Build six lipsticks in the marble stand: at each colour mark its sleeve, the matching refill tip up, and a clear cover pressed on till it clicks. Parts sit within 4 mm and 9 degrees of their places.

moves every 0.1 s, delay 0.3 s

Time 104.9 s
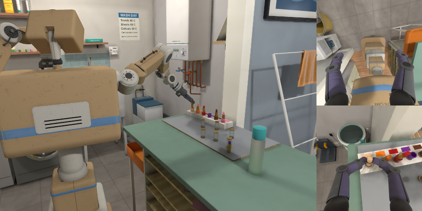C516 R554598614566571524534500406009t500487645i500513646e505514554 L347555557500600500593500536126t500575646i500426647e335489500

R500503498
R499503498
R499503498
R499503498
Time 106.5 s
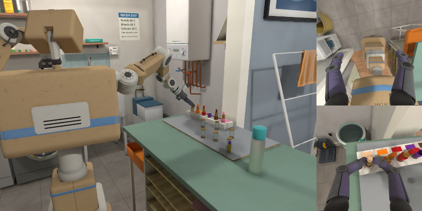C516 R555605614567570525534500406009t500488644i500513645e504519556 L347555557500600500593500536126t500575646i500426647e336490500

R499509497
hold
hold
hold
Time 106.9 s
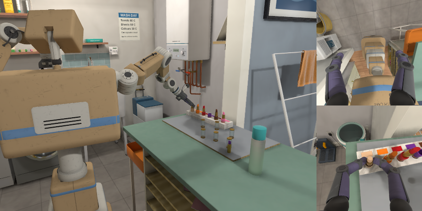C516 R555605614567570525534500406009t500488644i500513645e504520556 L347555557500600500593500536126t500575646i500426647e336490500

R500503497t500510496i500484493
R500500497t500499500i500499500
R500500498t500498500i500502500
Rt500496500i500504500
R499497497t500496500i500504500
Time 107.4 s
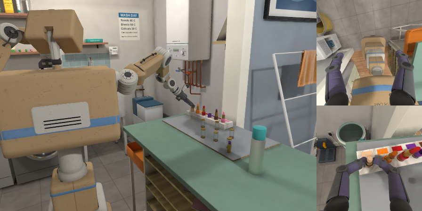C516 R555605614567570525535500406011t500487645i500514646e504519556 L347555557500600500593500536126t500575646i500426647e336490500

R499493497
R499487498t500497500i500503500
R499481498t500497501i500502501
R499474497i500502501
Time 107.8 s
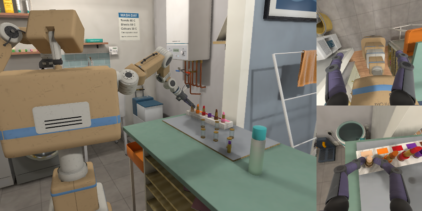C516 R555605614566571524534500406019t500482645i500518646e505519556 L348555557500600500593500536126t500575646i500426647e335489500

R500472494500501500500t500498501
R502481484501505502500i500501500
R505492472501509503500
R508497461502513504500t500499500
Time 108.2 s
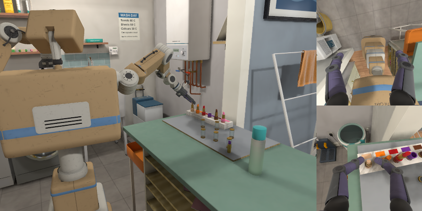C516 R555596613566571524534500406025t500479646i500521647e505513552 L347555557500600500593500536126t500575646i500426647e335489500

R509499453502516505500
R510500448502517506500
R510500447503518506500
R510501447502518506500
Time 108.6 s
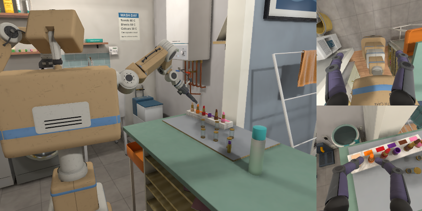C516 R558594598565574515517505402026t500478646i500521647e512509544 L348555557500600500593500536126t500575646i500426647e335489500

R510502447502518506500
R510502447502518505500
R510502448502518505500
R511502448502518506500
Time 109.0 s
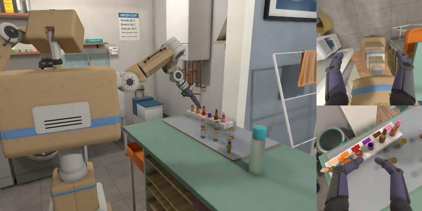C516 R562596575560580502490510401027t500478646i500521647e520508530 L347555557500600500593500536126t500575646i500426647e335490500

R511502447502518506500
R510503446502517506500
R510503447502517506500
R511503447502518506500
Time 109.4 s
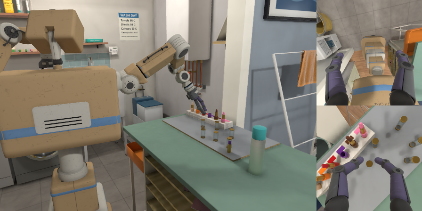C516 R566598553552585491464512407027t500478646i500521647e523504518 L347555557500600500593500536126t500575646i500426647e335490500

R511503448502518506500
R510503448502517506500
R510502448502517506500
R510502448502517506500
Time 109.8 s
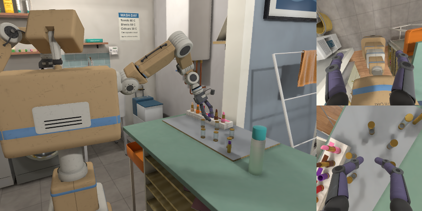C516 R570600530540590482441510420027t500478646i500521647e524502504 L347555557500600500593500536126t500575646i500426647e335490500

R511502447502517506500
R511502448503517506500
R511501448503517506500
R510500451502516505500
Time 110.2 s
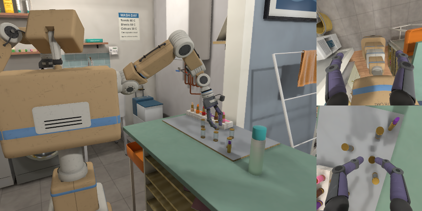C516 R574602507527594477422507438027t500478646i500521647e524502493 L347555557500600500593500536126t500575646i500426647e335490500

R509500454502515505500
R506499465501511503500
R504499478500507502500
R501499489
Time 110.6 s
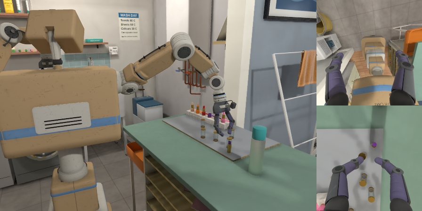C516 R577603486512596476409502459027t500478646i500521647e524505485 L347555557500600500593500536126t500575646i500426647e335490500

R500499496500501500500
hold
hold
R499498499
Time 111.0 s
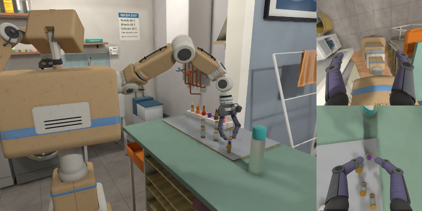C516 R578603480509597476406500465027t500478646i500521647e525507484 L347555557500600500593500536126t500575646i500426647e335490500

hold
R499504499
R499513498
R499518498
R500518498
R499514499t500505500i500495500
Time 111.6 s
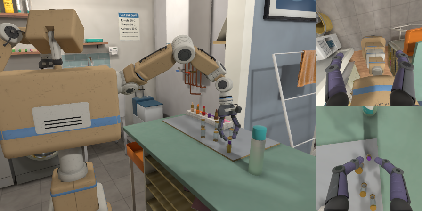C516 R578606480509597476406500465027t500478646i500521647e526508484 L347555557500600500593500536126t500575646i500426647e335490500

R499508499
R499503498t500505500i500495500
Rt500505500i500495500
Rt500505500i500495500
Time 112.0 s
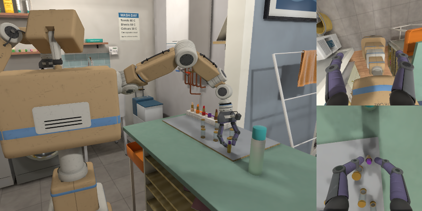C516 R578613480509597476406500465020t500482646i500518647e528512484 L348555557500600500593500536126t500575646i500426647e335490500

Rt500505500i500495500
Rt500502499i500496498
Rt500505498i500491496
Rt500508496i500486494
Ri500488495
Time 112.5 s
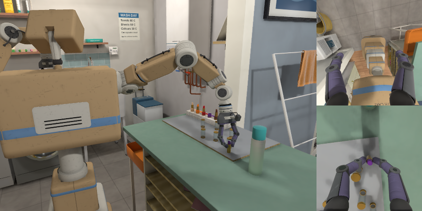C516 R578613480509597476406500465013t500486647i500515647e528512484 L347555557500600500593500536126t500575646i500426647e335490500

R499499499t500509496i500487495
hold
hold
R500499500
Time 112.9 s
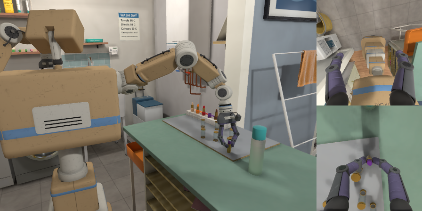C516 R578613480509597476406500465011t500486646i500514646e528512484 L348555557500600500593500536126t500575646i500426647e335490500

hold
R499499499
hold
hold
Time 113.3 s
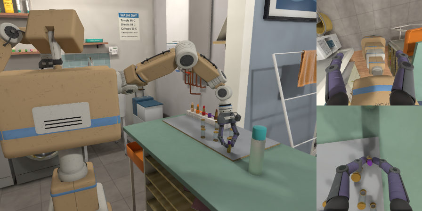C516 R578613480509597476406500465011t500486646i500514646e528513484 L347555557500600500593500536126t500575646i500426647e335490500

R499490499t500511496i500483493
R499480500t500517492i500474487
R499468506500499500500t500521489i500468482
R499461515500497500500t500521489
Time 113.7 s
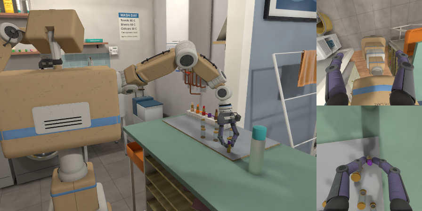C516 R578612480509597476406500465011t500486646i500514646e527512484 L348555557500600500593500536126t500575646i500426647e335490500

R498463529500494500500
R498472542500491501500e497488522
R498484551500489501500
R498495552501489500500
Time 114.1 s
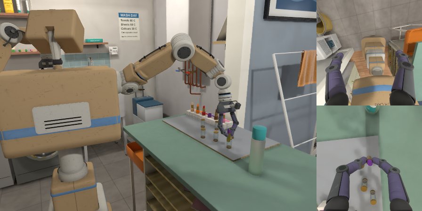C516 R578597487511596476408501461009t500487645i500513646e523503488 L347555557500600500593500536126t500575646i500426647e335490500

R497499553501489500500
R497499553500490500500
R497499552500490500500
R498499552501489500500
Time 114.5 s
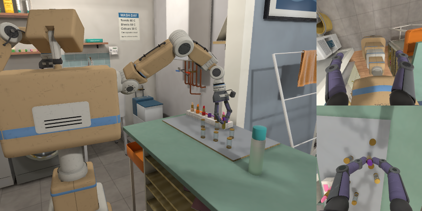C516 R578594511514597478416500446009t500487645i500513646e524501500 L348555557500600500593500536126t500575646i500426647e335489500

R498498552501489500500
R498498553501489500500
R497499553501489500500
R497499552501489500500
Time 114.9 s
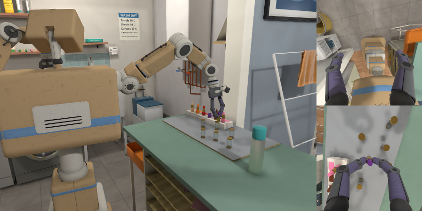C516 R578594534517596480425500434009t500487645i500513646e524504516 L348555557500600500593500536126t500575646i500426647e335489500

R498499552501489500500
R498499551501489500500
R498500550501489500500
R498502545501490499500
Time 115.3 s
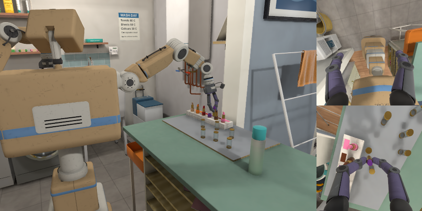C516 R578594558520597483437499422009t500487645i500513646e520511534 L347555557500600500593500536126t500575646i500426647e335489500

R498506534501493499500
R498509522501495500500
R499506509
R500501501
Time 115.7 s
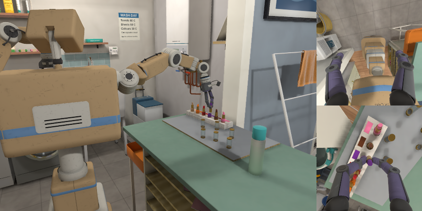C516 R577596578522596486448499414009t500487645i500513646e514521549 L347555557500600500593500536126t500575646i500426647e335489500

hold
hold
hold
hold
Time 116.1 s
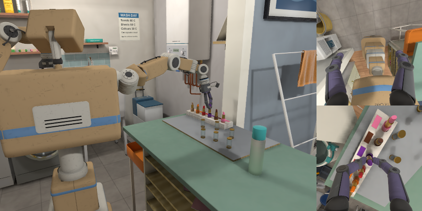C516 R578598581522597487450500413009t500487645i500513646e514525550 L347555557500600500593500536126t500575646i500426647e335489500

R498497497
hold
hold
hold
R498499497
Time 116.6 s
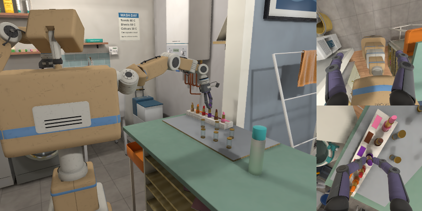C516 R578598581522597487450500413009t500487645i500513646e514524550 L347555557500600500593500536126t500575646i500426647e335489500

R499500496
R499501496
R499503497
R499503498
R499503498
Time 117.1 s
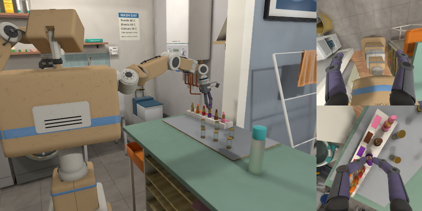C516 R578599580522597487450500413009t500487645i500513646e514524550 L347555557500600500593500536126t500575646i500426647e335489500

R499503498
R499505497
R499506497
R499507497
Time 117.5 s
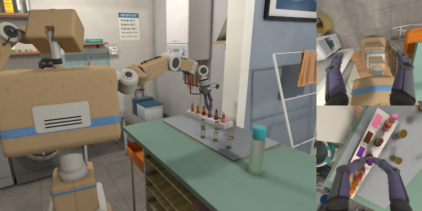C516 R578600581522597487450500413009t500487645i500513646e514525550 L347555557500600500593500536126t500575646i500426647e335489500

R499507497
R499508497
R499509497
R499510497
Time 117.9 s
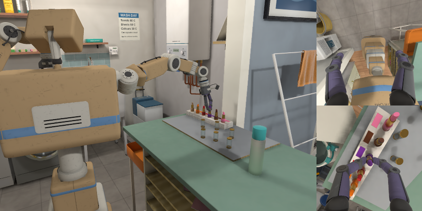C516 R578601580523597487450500413009t500487645i500513646e514526550 L347555557500600500593500536126t500575646i500426647e335489500

R499511497
R499511497
R499509497
R499507497
